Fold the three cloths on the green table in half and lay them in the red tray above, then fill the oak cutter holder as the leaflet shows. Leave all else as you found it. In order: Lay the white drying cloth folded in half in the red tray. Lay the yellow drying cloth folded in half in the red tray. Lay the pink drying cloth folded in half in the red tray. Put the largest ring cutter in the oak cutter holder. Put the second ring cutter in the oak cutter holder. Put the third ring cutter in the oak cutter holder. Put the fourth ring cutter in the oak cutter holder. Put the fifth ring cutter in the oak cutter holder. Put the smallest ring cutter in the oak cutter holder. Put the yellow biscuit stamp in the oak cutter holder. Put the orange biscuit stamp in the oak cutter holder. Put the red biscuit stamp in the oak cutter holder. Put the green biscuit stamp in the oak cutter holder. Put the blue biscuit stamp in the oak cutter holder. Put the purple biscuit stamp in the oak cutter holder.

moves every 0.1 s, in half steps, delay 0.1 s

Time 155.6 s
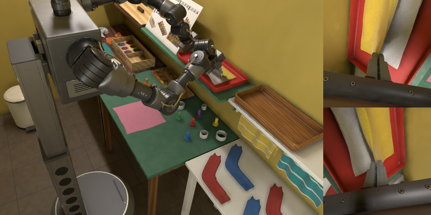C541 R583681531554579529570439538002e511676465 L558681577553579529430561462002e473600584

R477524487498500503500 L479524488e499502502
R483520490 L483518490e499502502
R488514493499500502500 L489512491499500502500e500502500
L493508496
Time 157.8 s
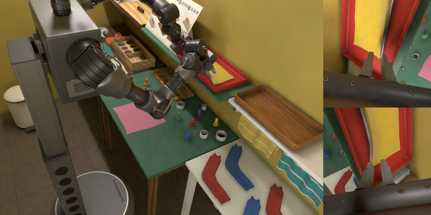C541 R571678524553580529570440538017e502683466 L546678570553580528430560462017e470595588

R453490474502500497512 L453490474502500497515e497482498
R451498473 L451496473e499482493
R453500474499500497511 L451500473501500498512
R455500475 L453500474
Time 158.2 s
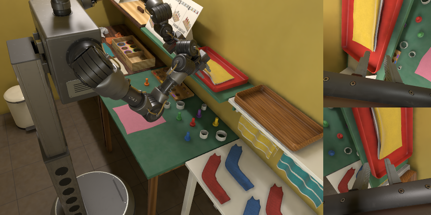C541 R562675519555578530569438537033e495687466 L537675565555578530431563463032e469591588

R462500478500500500506 L462500478500500500506
R470500483 L472500484
R483500490500500500500 L483502490
hold
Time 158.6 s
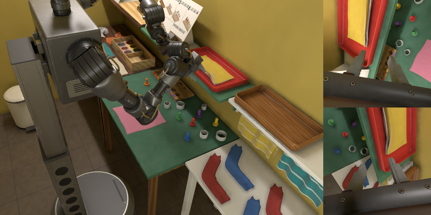C541 R554675515555578530568437537050e489691465 L529675561556578529432563463050e469590587

R498500499
L500500500
R500500500
hold
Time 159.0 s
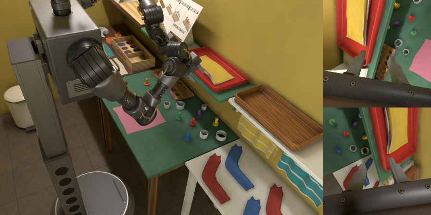C541 R553675514555578530568437537050e488692465 L528675560555578530432563463050e469590587

hold
Re513502485
Re529504464
Re543500448
Re546496446
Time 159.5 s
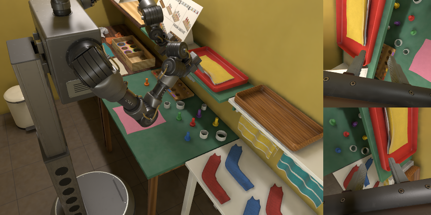C541 R553675515555578530568437537050e491692462 L528675560556578530432563463050e469590587

Re548490447
Re550486452
Re552480456
Re552476460 L500500500
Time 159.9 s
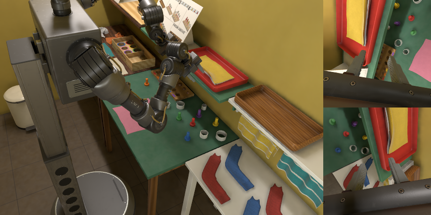C541 R553675514555578530568437537050e500690451 L528675560555578530432563463050e469589587

Re553470463
Re553466468
Re552462472
Re552458476
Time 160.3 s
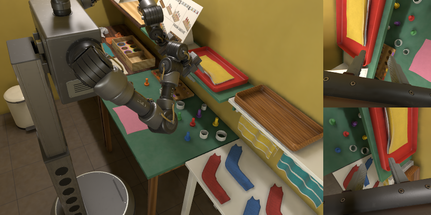C541 R553675514555578530568437537050e511685443 L528675560555578530432563463050e469589587

Re550454480
Re543456485
hold
hold
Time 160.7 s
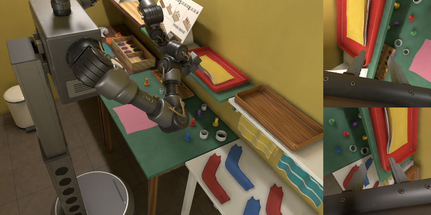C541 R553675514555578530568437537050e522675438 L528675560555578530432563463050e469589587

hold
B500500502
B504500512
B511500529
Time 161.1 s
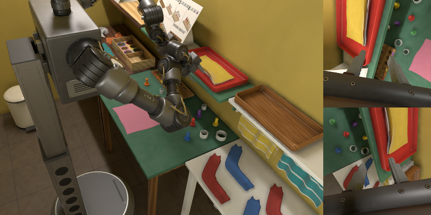C541 R553675515555578530568437538050e522675438 L528675561555578530432563463050e469589587

R500500507 L501502505500498500500 B517501544
L503504511 B519501551
B518501546
B513500531
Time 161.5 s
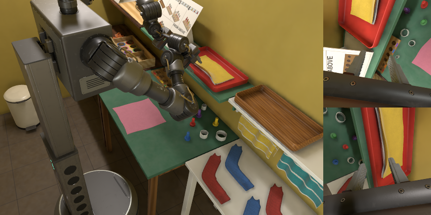C541 R553676542550578538562437547050e533675461 L521676584550578538438563452050e458589600

R496496492 B505500513
R497496485 L497494485
hold
hold
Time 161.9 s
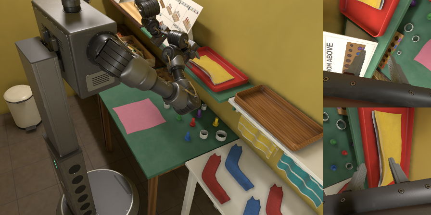C541 R552675545549578539561437549050e535675465 L519675586549578539440563451050e457589602

L502502507
hold
hold
R498498496
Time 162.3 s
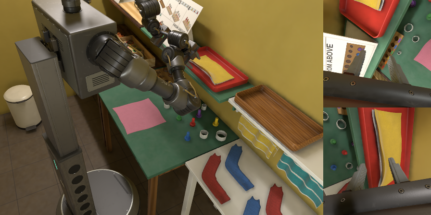C541 R552676546549578539561437549050e534675464 L520676586549578539439563451050e457589601

hold
hold
hold
hold
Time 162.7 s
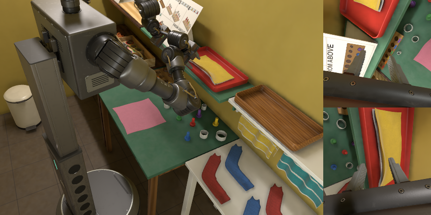C541 R552675544549578539561437548050e534675464 L519675585549578539439563451050e457589601

Re480520502
Re461536507
Re451542509
R498498499e451538512
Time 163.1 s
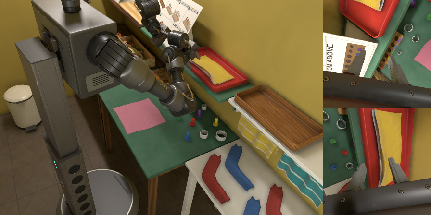C541 R552675545549578539561437549050e531679465 L519675586549578539439563451050e457589601

Re449536515
Re449534518
Re449530521
R498502496e453526516 L497502495
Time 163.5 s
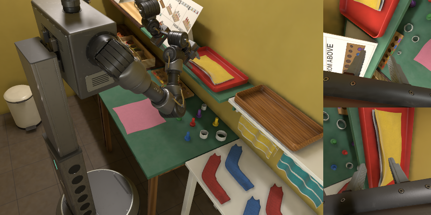C541 R552675545549578539561437549050e521686468 L519675586549578539439563451050e457589601

R488512483e466524498 L488510483e510490485
R477524468499500502500e477524474 L477524471499500502500e517488473
R467540455496500505500 L466540457496500505500e523502472
R460554451495500506500 L460554451494500508500e526524475
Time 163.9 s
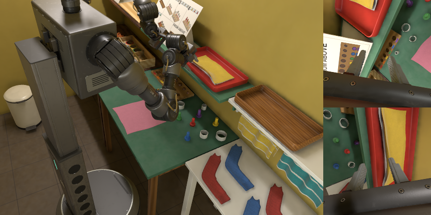C541 R549678541548578539561438549050e513691468 L516678582549578539439562451050e459588599

R459566456494500508500 L459566456492502509500
R458574466491500511500 L458574466491502511500
R461578476489502514500 L461580476490502512500
R461582481487502515500 L461582481487500515500
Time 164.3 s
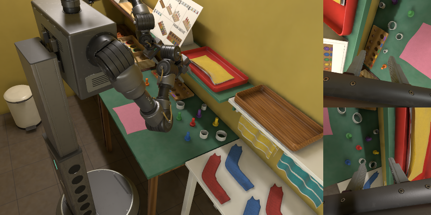C541 R539694532542584534566446552050e505698456 L507694573543584533434554448050e463598596

R464584484487502515500 L465582487486500517500
R465584486486502517500 L466584488486502517500
R463582488486502517500 L466582491486502517500
R459580490486502517500 L464582494486502517500
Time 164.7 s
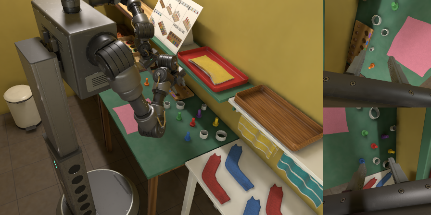C541 R533709530534590526572457555050e499701453 L501709571534590526428543445050e462608599

R457580493487502515500 L461580497487504515500
R453578498487504515500 L460578501487504515500
R450576501489506517500 L458574507487506515500
R448574504489506517500 L457574511489506517500
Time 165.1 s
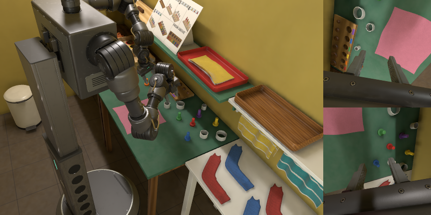C541 R524725529524596517577471557050e492704451 L493725571523596517423529443050e458621604

R445572507489506517500 L455572515490506515500
R444570511489506514500 L453572516489506514500
R446570513490506512500 L454570519489506514500
R446570513491506514500 L454570519490506512500
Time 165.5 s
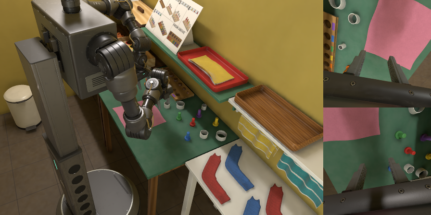C541 R513740530514599509582484555050e485705453 L484740574513599509418516445050e451632609

R444570511493506512500 L455570517491506511500e459556515
R446568510494506511500 L455568517494506511500e453564513
R446568513495506509500 L456568519495506509500
R446566515495506509500 L455568520495506509500
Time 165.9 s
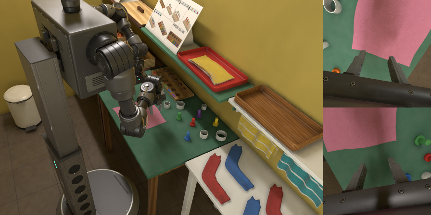C541 R503754533506600503585493552050e478706457 L475754578505600503415506448050e443643612

R449562515496506507500 L458562520495506506500
R453554513496506507500 L464554519496506505500e461546504
R464542509 L472542516497504503500
R475528508499502502500 L478528511
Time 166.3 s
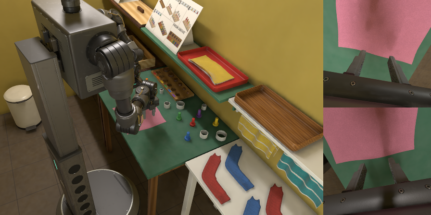C541 R492766536501600500587499548050e472705461 L467766582501600500413501451050e436652613

L491512505499502502500
L497504500
hold
hold
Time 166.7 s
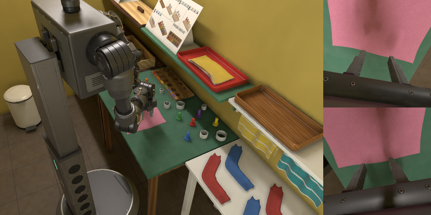C541 R490769537500600500588500548050e471705462 L465769583500600499412499452050e433655613

R498516499 L500516500
R498532499 L500532500
R498544499 L498544499
R500544500 L501544498
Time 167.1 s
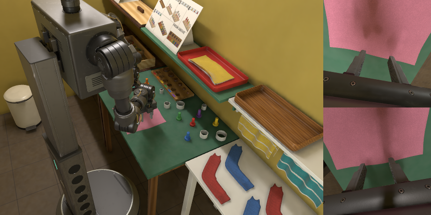C541 R490773537500600499588500548050e471705463 L465773583500600499412499452050e434657612

R500542497 L501542498
R500538497 L500538497
R498530499 L498530499
R500522500 L498522499
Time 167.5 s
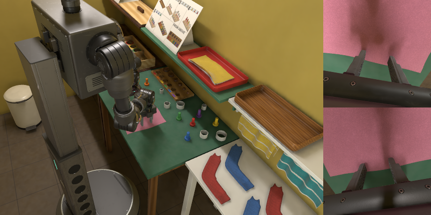C541 R490782536500600499588500548050e470705465 L465782582500600499412499452050e434663607

R500516500 L502514501
R500512500 L500512500
R498508499 L498510499
R498506499 L498506499
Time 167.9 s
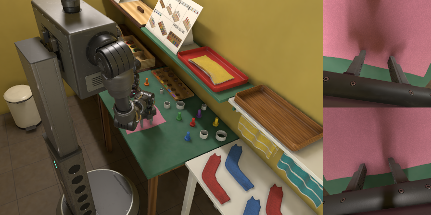C541 R490785536500600500588500548051e470704466 L465785582500600499412499452051e434666605

hold
L500504500500500500497
L500504500500500500496
L500504500500500500509
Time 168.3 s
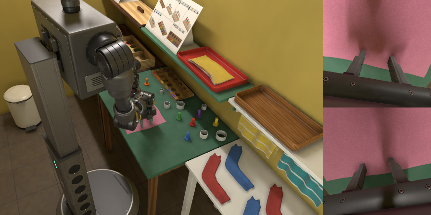C541 R490785536500600500588500548050e470704466 L465785582500600500412500452047e434666605

hold
hold
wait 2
R498504499500500500490 L498504499500500500491
R498504499500500500490
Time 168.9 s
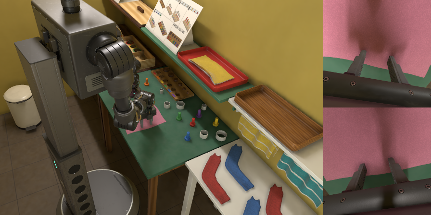C541 R490785536500600500588500548050e470704466 L465785582500600500412500452049e434666605

L498504499499500502490
hold
hold
L500504500500500500503
R501504498500500500492 L500504500500500500493
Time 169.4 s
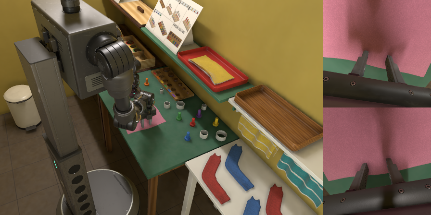C541 R490785536500600500588500548041e470704466 L465785582500600500412500452039e434667605

hold
L500504500500500500490
hold
hold
